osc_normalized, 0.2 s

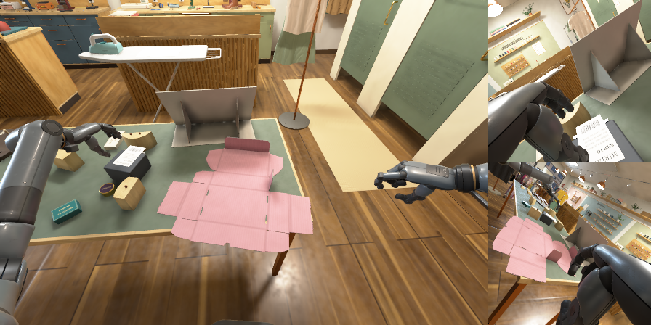R 470 -381 182, 17 29 -94, 47 82 34, 25, tips 17 18 108, 27 75 109, 6 44 75, -13 40 67. L 654 525 161, 32 -17 -93, -93 11 -34, 62, tips 17 -6 124, 27 -84 125, 6 -85 125, -16 -86 121. Base. Head 3 46. Camera 131 4 626, 70 3 -72, 5 -100 0

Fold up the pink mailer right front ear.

[0.000, 0.000, 0.000, 0.000, 0.000, 0.000, 0.49, 0.000, 0.000, 0.000, 0.000, 0.000, 0.000, 0.000, 0.000, 0.000, 0.000, 0.000, 0.000, 0.038, 0.278, -0.048, -0.044, -0.002, 0.053, -0.23, -0.006, 0.009, 0.000, 0.000, -0.014, 0.000, 0.000, -0.011, 0.003, 0.000, 0.000, 0.000, 0.000, 0.000, 0.000, 0.000, 0.000]
